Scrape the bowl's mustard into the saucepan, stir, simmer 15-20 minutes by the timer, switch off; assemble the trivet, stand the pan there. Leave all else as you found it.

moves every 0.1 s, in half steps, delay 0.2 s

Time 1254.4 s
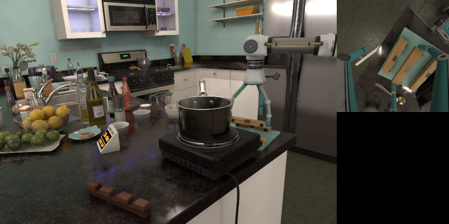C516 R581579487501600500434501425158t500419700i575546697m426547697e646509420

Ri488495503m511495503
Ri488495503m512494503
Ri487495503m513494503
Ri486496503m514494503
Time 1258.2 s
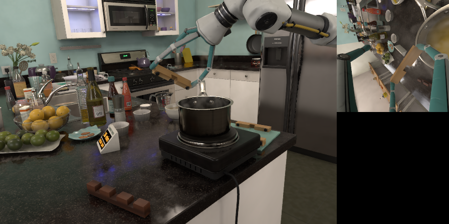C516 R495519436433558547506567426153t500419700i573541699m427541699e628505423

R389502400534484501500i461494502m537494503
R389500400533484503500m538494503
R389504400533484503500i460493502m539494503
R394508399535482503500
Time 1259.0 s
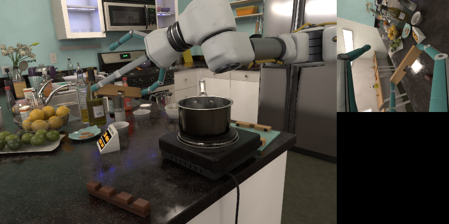C516 R461522406423537553515590459153t500419700i573541699m427541699e591511415

R473624422539494516500m543494503e462588459
R478626425538494517500m543493503e467588454
R480624427536494517500i456493502m544493503e468588451
R481624434536494517500m545492503e468582446
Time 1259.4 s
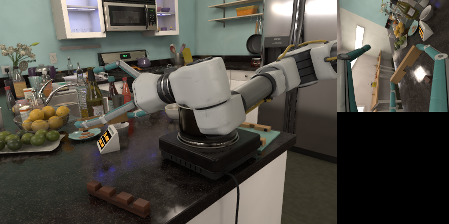C516 R455540394420519557508598480153t500419700i573541699m427542699e583524408

R486618445530496512500i455493502e473574450
R490608461520498508500m546492502e480560458
R494586476511498504500i454493502m547492502
R498564488
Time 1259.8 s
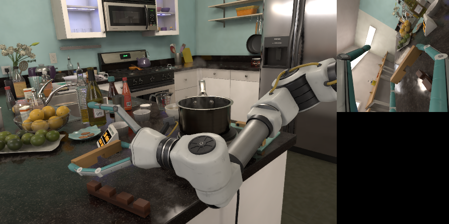C516 R452558385418502557501600497153t500419700i573541699m427542699e578537400

R500540496i453493502
Rm548492502
hold
Ri452492502m549491502
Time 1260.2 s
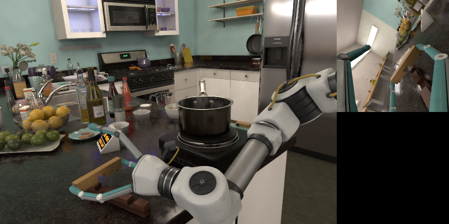C516 R452567384418500557500600499153t500419700i573541699m427542699e578541397

hold
Ri451492502
R500498496m549492502
R500504496i451493502
R498512495
R500522496498500499500
R500526496
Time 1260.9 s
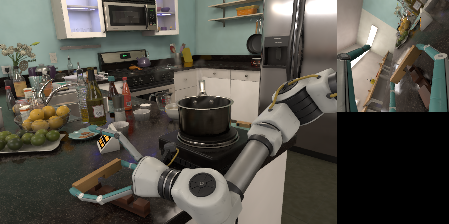C516 R451568384418501557500600499153t500419700i573542699m427542699e578541397

R500526496
R499524497
R499520497
R500518496m549493502
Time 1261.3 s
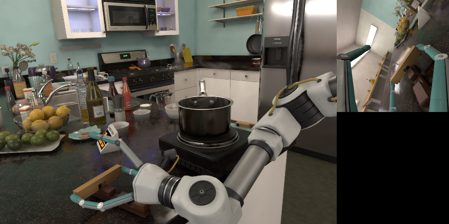C516 R451572384418501557500600498153t500419700i573541699m427541699e578543395

R500516496
R500512496m550493502
R499508497i451494502
hold
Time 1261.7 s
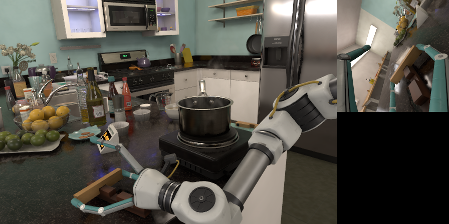C516 R451575384418501557500600499153t500419700i573541699m427541699e578545395

Ri450494502m550494502
hold
hold
R501502496502500501500
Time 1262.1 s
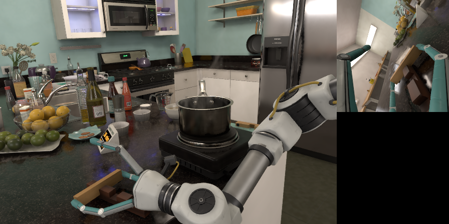C516 R451575384418501557500600499153t500419700i573541699m427541699e578545395

R501502496503500503500i450494502
R502504494504500506500
R502506494506500507500m550495502
R501508496
R501510496i449495502
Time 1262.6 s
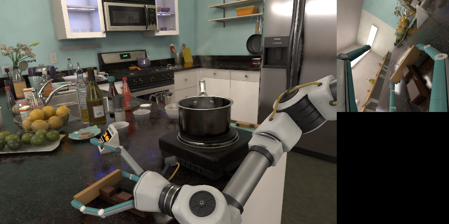C516 R451575383418498557498600500153t500419700i573541699m427541699e578546394

R501512498
R501514498
hold
Ri449497501m551497501
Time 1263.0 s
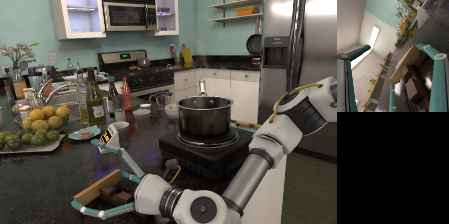C516 R452576383418497556497600502152t500419700i573540699m427541699e577546393

Ri449498501
hold
Ri448499501m551498501
hold
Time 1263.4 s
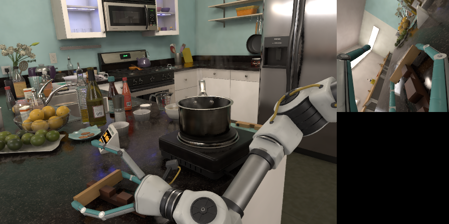C516 R452576383418497556497600502152t500419700i573540699m427540700e578546393

hold
Ri448499501m552499501
Rt500493499i454504503m546503503
Rt500489499i458507505m541506505
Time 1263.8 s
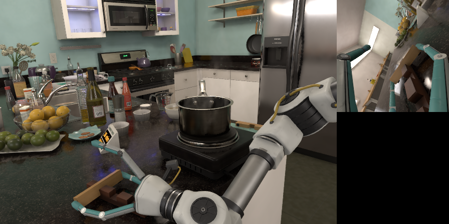C516 R452576383418497556497600502152t500419700i573540699m427540700e578546393

Rt500490500i460508506m539507506
R498508499i461509505m538508505
R498504499499502502500i462505504m537505504
Ri463501504m535503504
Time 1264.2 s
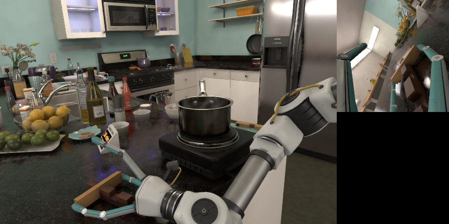C516 R452577383417497556497600502166t500407699i574549701m427547702e578547393

Ri464501504m534502503
Ri465500503m533500503
R498500499i467499503m532500503
Ri468499503m530499503
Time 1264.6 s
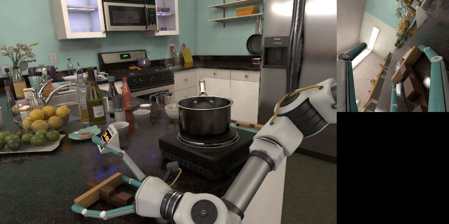C516 R452577383418496557496600501167t500407700i574550701m426548702e578547393

R498498499i469498503m529499503
Ri470498503m528498503
R498492499i472497503m526498503
R501484498i473497503m525498503e499488508
R501468496i474496504m524497503
R505450493500500500500i475496504m523496503
R506440491496500494500t500506500i498495501m502496501
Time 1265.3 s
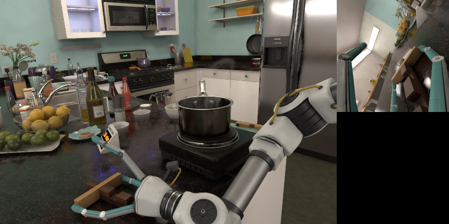C516 R452576383418497557497600501168t500407700i573551701m425550701e577546394

R504444495491500486500t500511500i505495500m496497500
R498454499486500477500t500512500i506496499m495497499
R492468503480500470500t500511500
R487480506477498465500t500511500i503500499e497454525
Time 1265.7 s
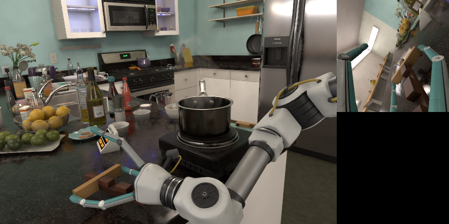C516 R453568383418502557501600498163t500416700i576546701m423547700e578541397

R486484509475498460500t500511500
R484486509474498457500t500511500
R484486509472500457500t500501500i496498501m504497501
R482486508472500457500t500509501i482490504m518489504
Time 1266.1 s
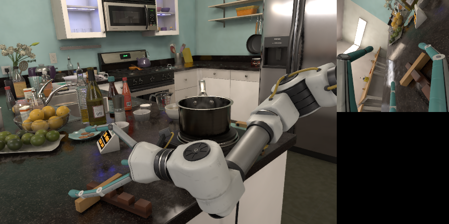C516 R451566384420525555520597486156t500431700i580546700m420546699e577533401

R482486508470500456500t500504500i497498500m504498500
R482488508470500456500i498498498m503499498
R481488510470500458500t500500499i498499497m503499497
R482492508473500459500i493496499m508495499
